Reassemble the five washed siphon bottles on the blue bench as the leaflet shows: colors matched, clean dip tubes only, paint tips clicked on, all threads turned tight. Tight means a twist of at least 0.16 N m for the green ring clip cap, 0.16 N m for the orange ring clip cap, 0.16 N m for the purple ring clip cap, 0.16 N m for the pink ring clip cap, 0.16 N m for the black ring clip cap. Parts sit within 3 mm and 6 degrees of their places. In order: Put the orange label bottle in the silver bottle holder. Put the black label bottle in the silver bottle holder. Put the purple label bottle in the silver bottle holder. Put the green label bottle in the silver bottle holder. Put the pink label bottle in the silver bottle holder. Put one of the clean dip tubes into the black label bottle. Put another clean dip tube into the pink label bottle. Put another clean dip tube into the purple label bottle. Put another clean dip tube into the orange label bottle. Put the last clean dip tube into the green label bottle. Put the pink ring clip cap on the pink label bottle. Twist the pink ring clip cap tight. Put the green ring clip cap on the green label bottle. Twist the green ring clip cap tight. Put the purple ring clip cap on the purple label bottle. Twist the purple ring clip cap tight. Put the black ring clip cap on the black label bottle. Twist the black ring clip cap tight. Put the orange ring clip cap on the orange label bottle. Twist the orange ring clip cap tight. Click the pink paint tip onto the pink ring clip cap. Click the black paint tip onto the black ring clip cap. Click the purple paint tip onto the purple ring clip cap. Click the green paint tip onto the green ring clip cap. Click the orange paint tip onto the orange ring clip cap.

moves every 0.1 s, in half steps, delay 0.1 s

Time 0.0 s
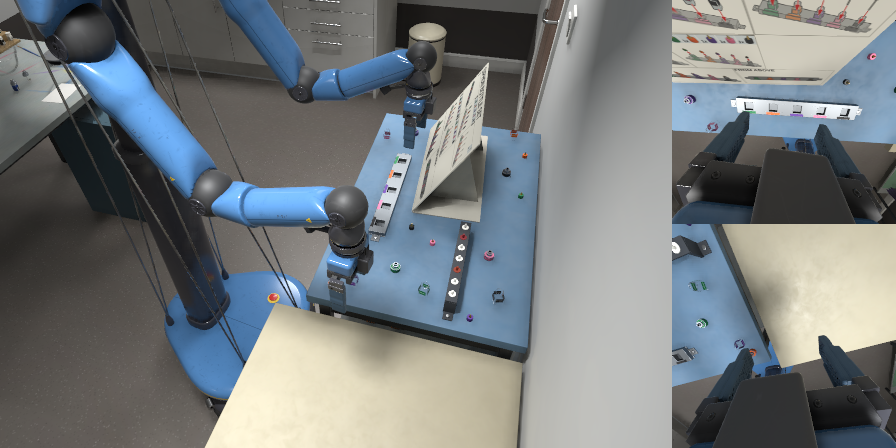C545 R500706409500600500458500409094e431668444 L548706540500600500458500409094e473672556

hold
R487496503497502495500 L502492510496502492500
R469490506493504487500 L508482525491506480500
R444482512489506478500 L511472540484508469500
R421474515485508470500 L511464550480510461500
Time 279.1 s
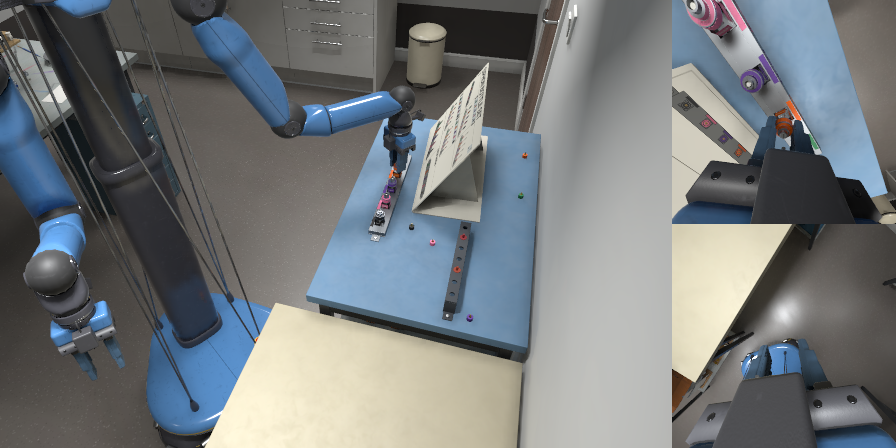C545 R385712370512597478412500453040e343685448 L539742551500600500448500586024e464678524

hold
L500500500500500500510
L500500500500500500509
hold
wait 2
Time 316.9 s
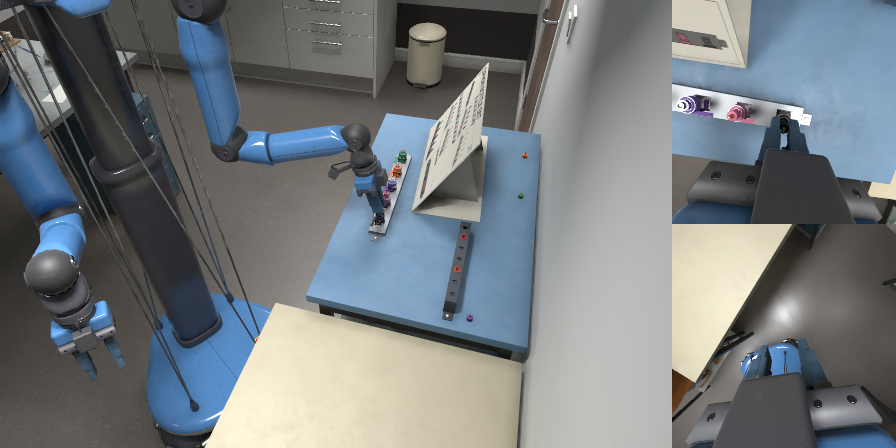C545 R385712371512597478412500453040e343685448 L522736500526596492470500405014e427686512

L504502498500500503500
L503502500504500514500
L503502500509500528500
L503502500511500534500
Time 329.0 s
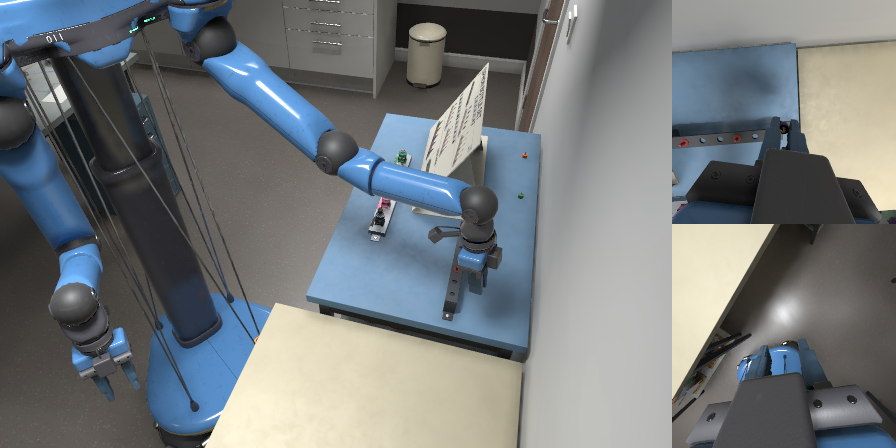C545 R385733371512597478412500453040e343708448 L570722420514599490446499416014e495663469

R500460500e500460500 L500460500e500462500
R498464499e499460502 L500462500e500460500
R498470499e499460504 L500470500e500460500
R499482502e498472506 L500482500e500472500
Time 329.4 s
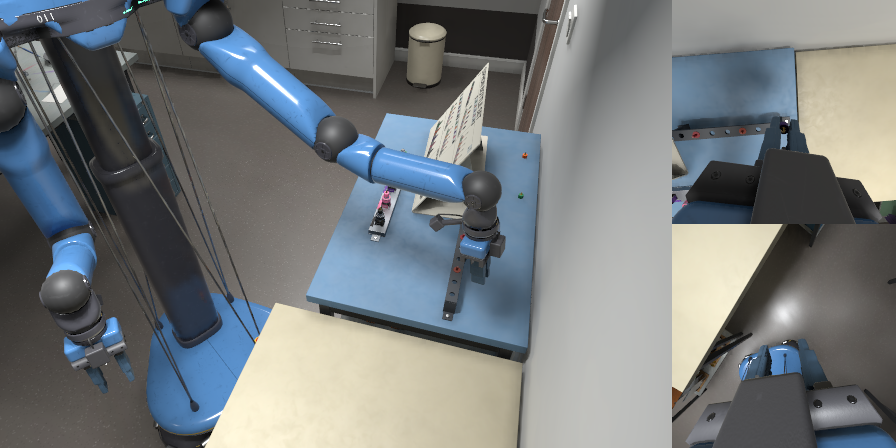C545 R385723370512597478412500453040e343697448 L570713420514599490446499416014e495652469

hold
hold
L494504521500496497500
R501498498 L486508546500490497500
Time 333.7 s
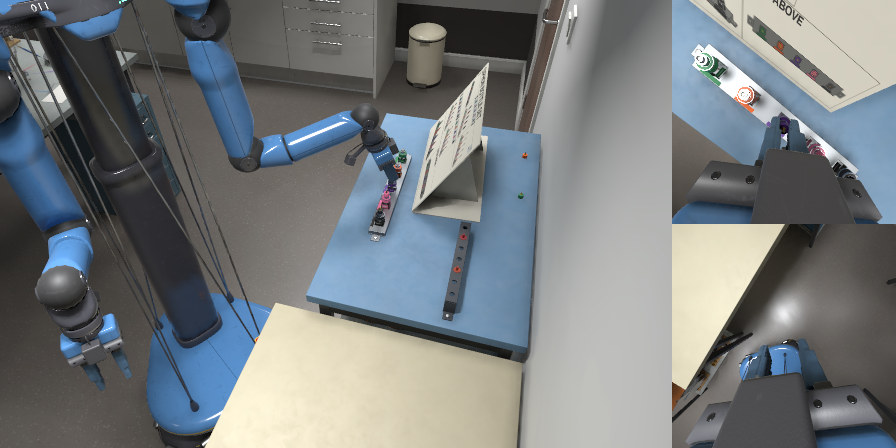C545 R384722370512597478412500453040e343696448 L534737534532594507521500402014e438695514

L500500500495500522500
hold
hold
hold
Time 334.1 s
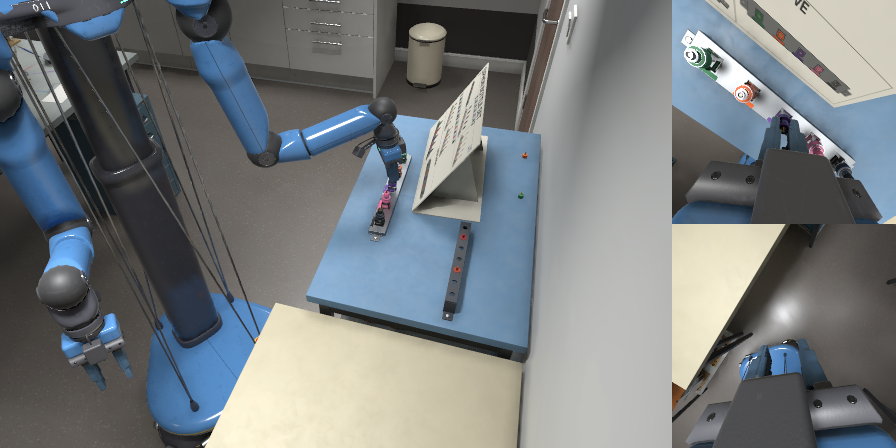C545 R385722371511597478412500453040e343696448 L534738534516599503521500402014e447694516

hold
L500506500
L500512500
L500514500
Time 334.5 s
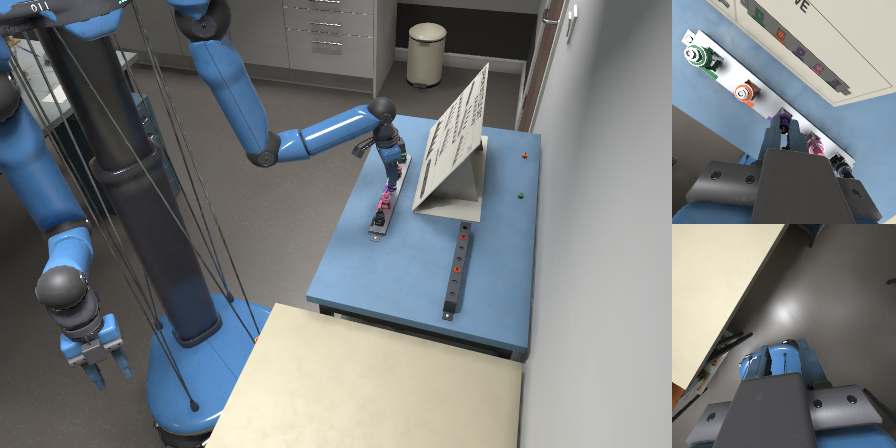C545 R385722370512597478412500453040e343696448 L534738534516599504521500402014e447694516

L500520500
hold
hold
hold
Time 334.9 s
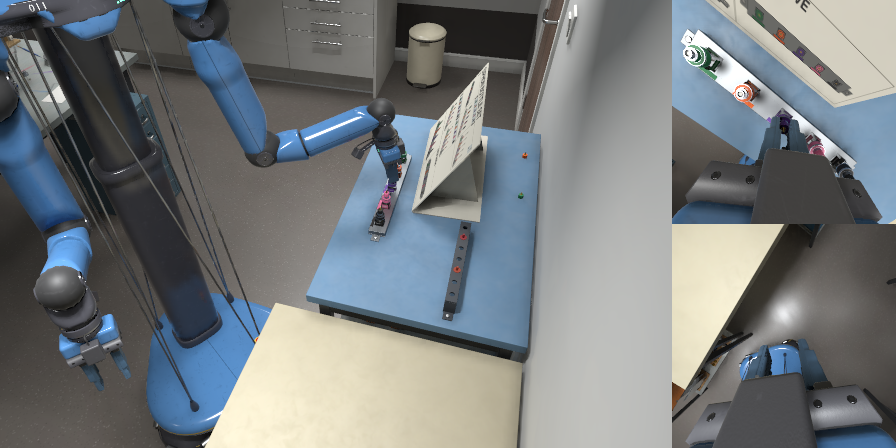C545 R384722370512597478412500453040e343695448 L534738534517598504521500402014e447694516

L500510500
L500502500499500502510
L500500500
hold
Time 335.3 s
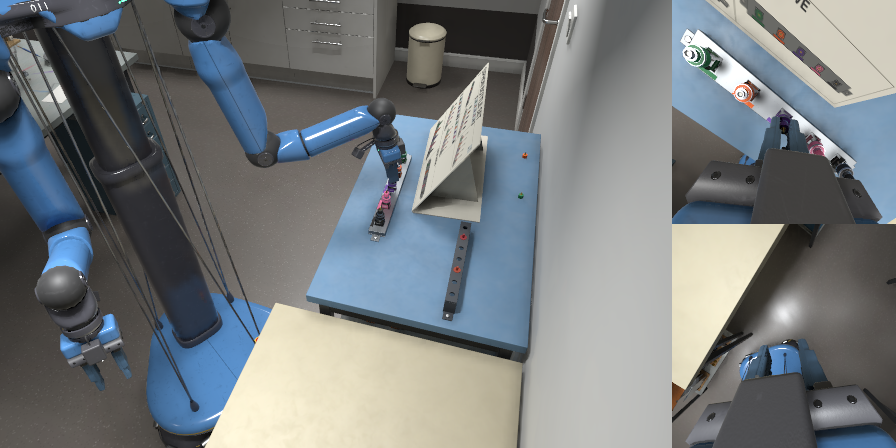C545 R384722370512597478412500453040e343696448 L534738534517599503521500402014e447694516

hold
hold
hold
hold
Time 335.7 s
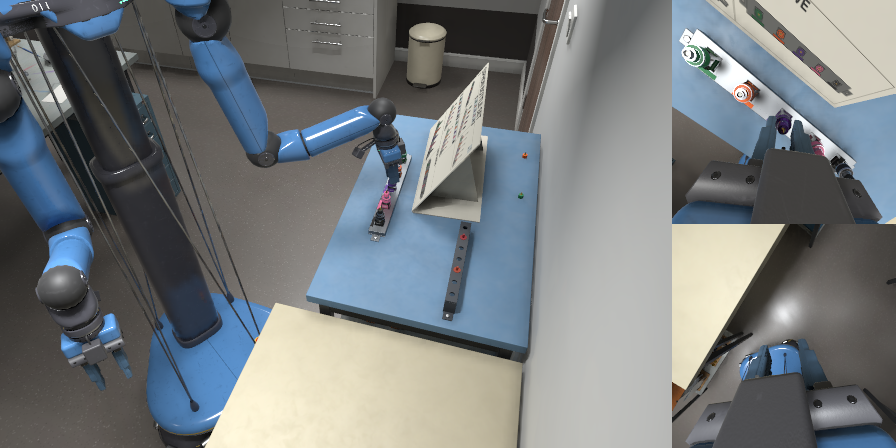C545 R385722370512597478412500453040e343696448 L534738534516599503521500402024e447694516

hold
L500478500500500500517
L498456496501500498500
L499442476502506494500
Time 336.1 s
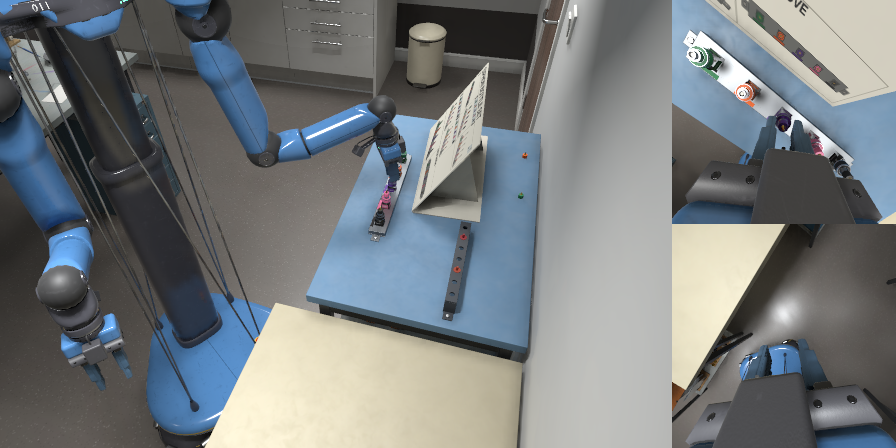C545 R385722371512597478412500453040e343696448 L534734534517598504521500402024e447694516

L496440451502512491500
L494440428503516487500
L492442414501520483500
L493444410501524480500
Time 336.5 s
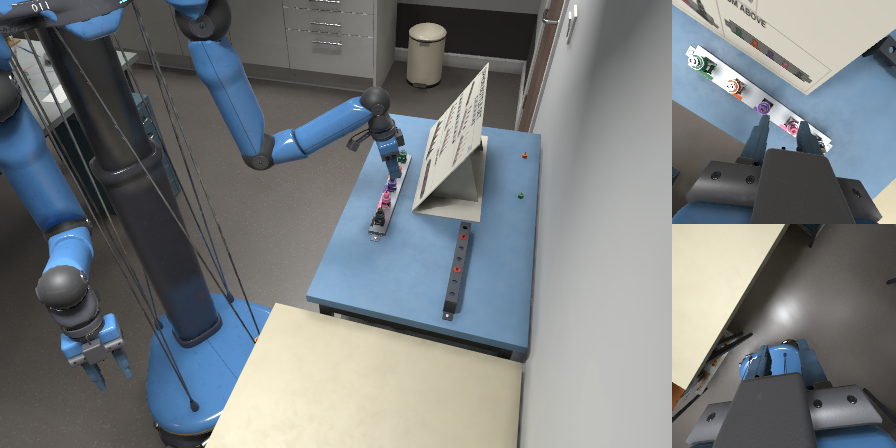C545 R385722371511597478412500453040e343696448 L533722521526597503511501401041e445694513

L493446407499524482500
L493444407499522482500
L494444405498522480500
L493444404497524482500
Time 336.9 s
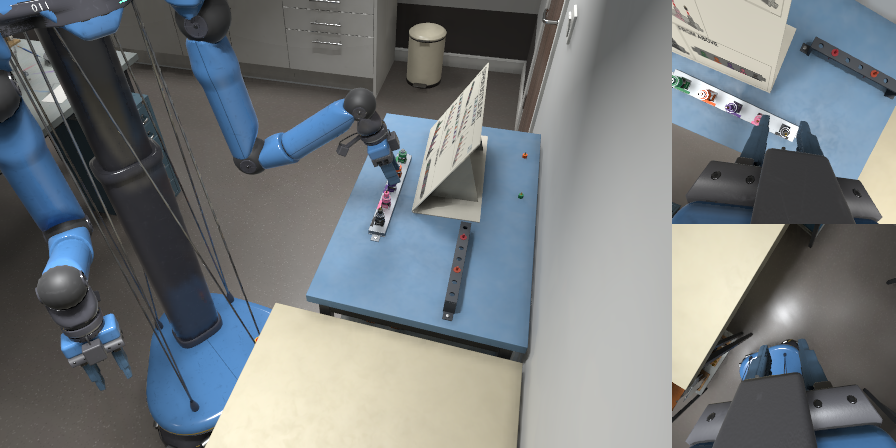C545 R385722371511597478412500453040e343696448 L531708498542591497491501400041e439695510

L493444404497524482500
L493444404495524481500
L493442404492524481500
L493442404492524481500
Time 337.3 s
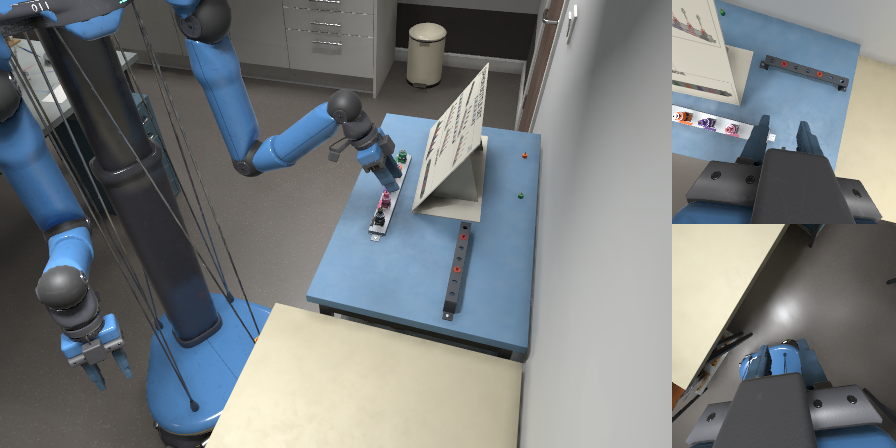C545 R385722370512597478412500453040e343696448 L529695477553584486474500404041e439695508

L493442404494524482500
L491442403493524484500
L492442401491524482500
L491442403491522482500
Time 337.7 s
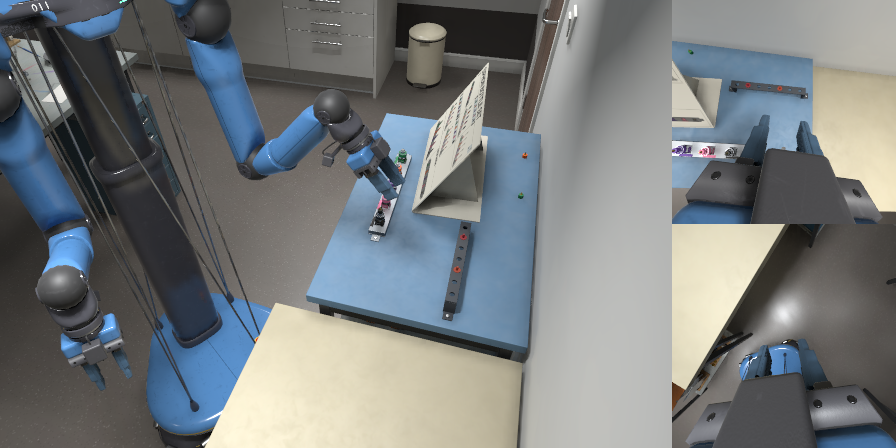C545 R385722370512597478412500453040e343696448 L527684458559576474459500409041e443694504

L490444404490522484500
L491448410490522484500
L492456421490520487500
L493474442492516491500
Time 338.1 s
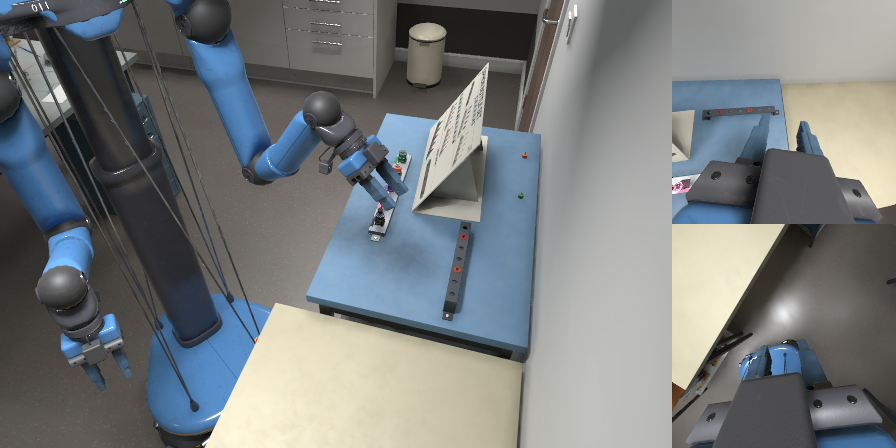C545 R385722370512597478412500453040e343696448 L525672437563566459445501417041e447693496

L495490462495510493500
L498498480
L499500494498502499500
hold
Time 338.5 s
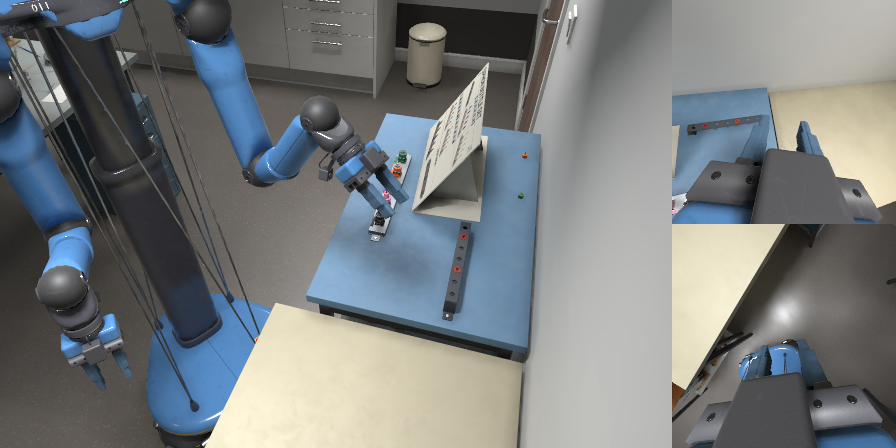C545 R385722370512597478412500453040e343696448 L525670430562563453440501420041e448692494

hold
hold
B499501500
B498504500
B497506500
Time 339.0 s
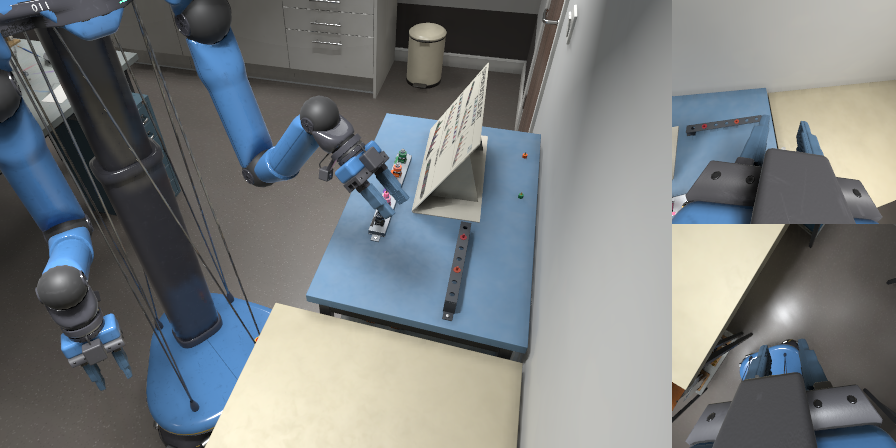C545 R385722371512597478412500453040e343696449 L525670430562562453439500421041e448692495

B496508500
B494511500
B492514500
B491516500
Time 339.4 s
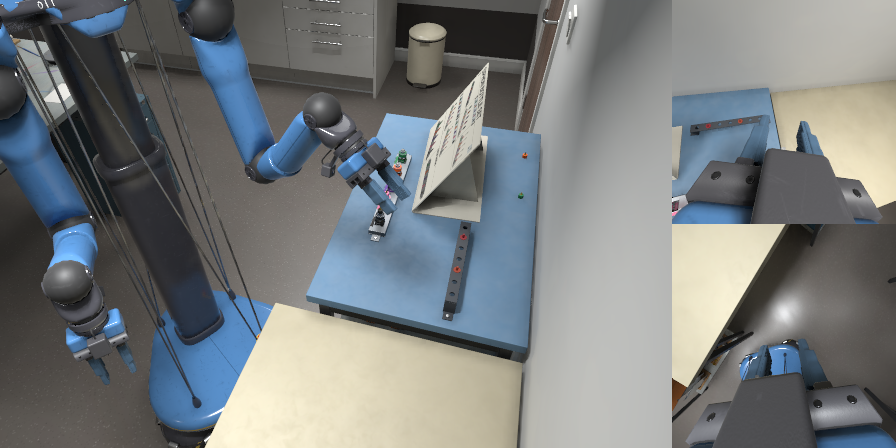C545 R386722374512597478412500453040e344696452 L526670434562562453439500421041e450692498

B490518500
B489520500
B488523500
B486525500
